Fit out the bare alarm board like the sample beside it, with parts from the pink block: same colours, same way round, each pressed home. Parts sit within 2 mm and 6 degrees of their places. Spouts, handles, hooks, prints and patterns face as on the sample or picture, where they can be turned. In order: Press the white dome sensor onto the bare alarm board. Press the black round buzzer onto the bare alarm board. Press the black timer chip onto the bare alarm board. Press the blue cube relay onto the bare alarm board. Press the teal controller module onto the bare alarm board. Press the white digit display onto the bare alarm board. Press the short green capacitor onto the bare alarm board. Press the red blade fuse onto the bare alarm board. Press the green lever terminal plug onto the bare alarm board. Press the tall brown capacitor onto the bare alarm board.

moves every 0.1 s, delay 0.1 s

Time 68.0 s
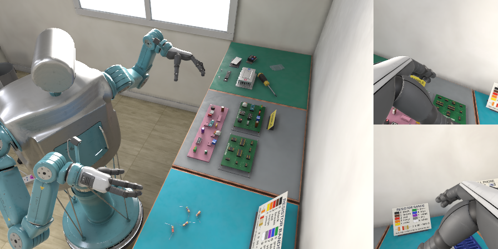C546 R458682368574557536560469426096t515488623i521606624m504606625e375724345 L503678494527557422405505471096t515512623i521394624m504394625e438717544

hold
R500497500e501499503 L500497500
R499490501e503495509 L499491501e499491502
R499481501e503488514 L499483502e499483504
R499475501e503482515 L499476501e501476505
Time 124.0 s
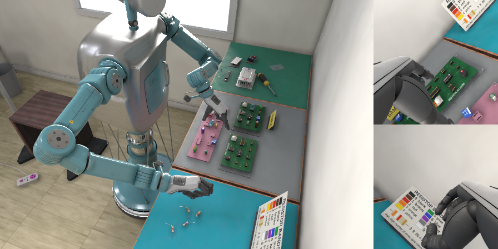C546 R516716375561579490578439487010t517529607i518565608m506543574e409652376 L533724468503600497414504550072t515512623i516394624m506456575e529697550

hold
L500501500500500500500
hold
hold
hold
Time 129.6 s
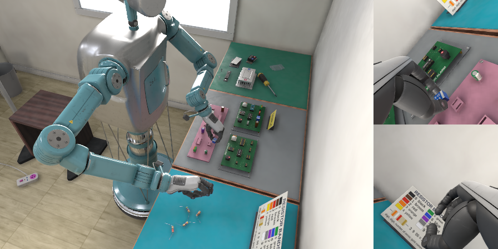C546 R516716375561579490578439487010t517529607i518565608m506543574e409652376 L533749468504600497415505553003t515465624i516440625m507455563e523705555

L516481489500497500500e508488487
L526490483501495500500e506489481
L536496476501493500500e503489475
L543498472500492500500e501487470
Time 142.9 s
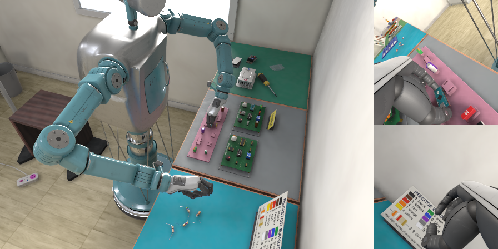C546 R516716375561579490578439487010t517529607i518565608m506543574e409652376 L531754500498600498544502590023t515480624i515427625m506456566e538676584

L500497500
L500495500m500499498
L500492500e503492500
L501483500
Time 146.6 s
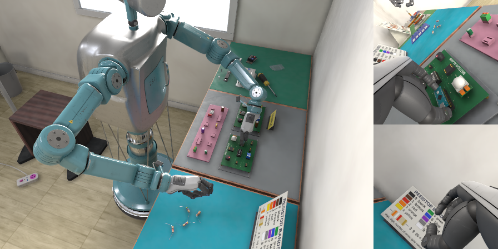C546 R516715375561579490578439487010t517529607i518565608m506543574e409652376 L566750468496599489534511593024t515480624i515426625m506455563e537682546

Lt500501500i500499500
Lt500501500i500499500
Lt500502500i500498500
Lt500502500i500498500
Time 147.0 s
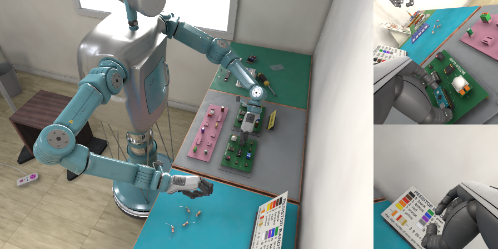C546 R516715375561579490578439487010t517529607i518565608m506543574e409652376 L566750468496599489534511593027t515482624i515424625m506455563e537682546

Lt500505500i500495500m500501504
Lm500502507
Lm500501508
Lm500500506
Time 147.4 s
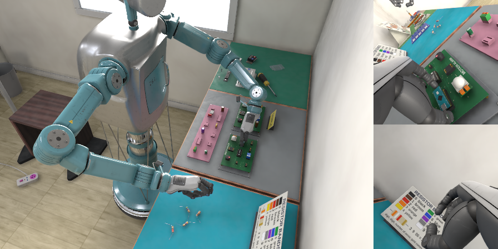C546 R516715375561579490578439487010t517529607i518565608m506543574e409652376 L566750468496599489534511593033t515486624i515420625m506457568e537682546

L500499500m500499504
L500496500m500500503
L500494500
L500492500m500500501
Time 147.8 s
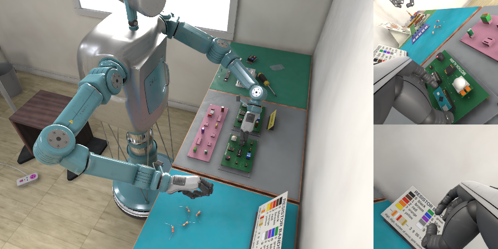C546 R516716375561579490578439487010t517529607i518565608m506543574e409652376 L566749468496599489534511594034t515487624i515419625m506457573e537681546

L500492500
L500493500
L500495500
hold
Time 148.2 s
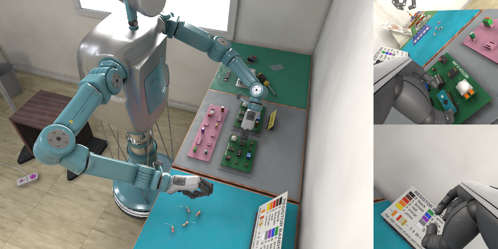C546 R516715375561579490578439487010t517529607i518565608m506543574e409652376 L566746468496599489534511593034t515487624i515419625m506457574e538680548

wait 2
L500500500500499500500t500495500i500505500
L500500500500495500500
L500501500501487500500t500495500i500505500
L500501500501480501500t500496500i500505500e507491520
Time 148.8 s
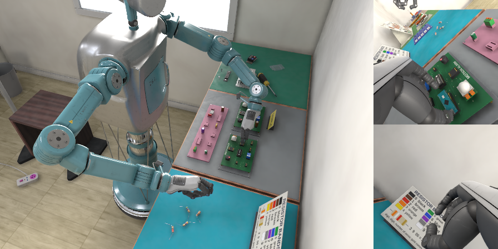C546 R516716375561579490578439487010t517529607i518565608m506543574e409652376 L566746468497599489529511595028t515483624i515424625m506457574e539679551

L500500500501475501500t500496500i500505500
L499499500502472501500i500505500
L499499499502472501500t500496500i500505500e509464502
L499500500501476501500t500496500i500505500
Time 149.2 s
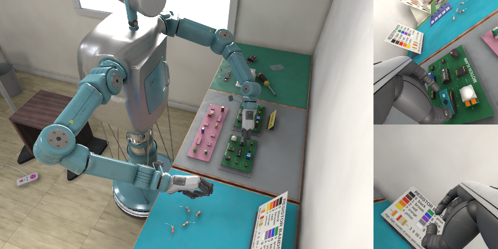C546 R516715375561579490578439487010t517529607i518565608m506543574e409652376 L566746468499600492493508599021t515479624i515429625m506457574e543669556

L499500501500480501500t500496500i500505500e504472492
L498501500501482502500t500496500i500505500
L499500500501483501500t500496500i500505500e500507504
L500500499501477501500t500496500i500505500
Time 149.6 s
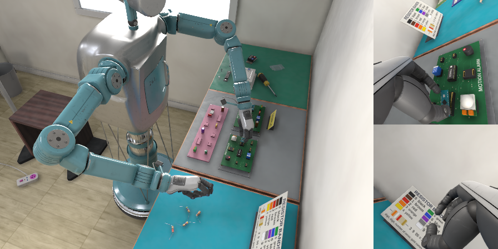C546 R516715375561579490578439487010t517529607i518565608m506543574e409652376 L565746468500600493468507595014t515475624i515434626m507457574e544662554

L501500500502467501500t500496500i501505500
L502499499502460501500t500496500i501506500
L501499499502459500500t500496500i501506500e493517484
L500500499502463500500t499495500i500506500
